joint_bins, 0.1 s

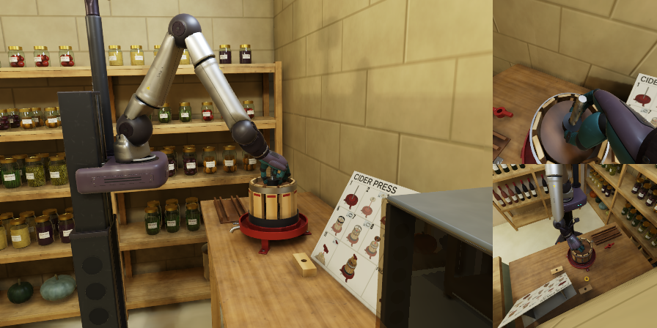R joints 24 34 -2 116 -91 -34 84, 511 -62 213, 0 41 -91, 100 -1 0, 33, tips 15 22 125, 24 70 125, 6 69 125, -10 43 56, -22 41 51. Torso joints 814. Base. Camera 199 -1204 515, 19 96 -20, 98 -20 -3

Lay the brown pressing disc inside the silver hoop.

128 128 128 128 128 128 128 98 128 126 128 128 130 128 128 130 128 128 128 128 128 128 128 128 128 128 128
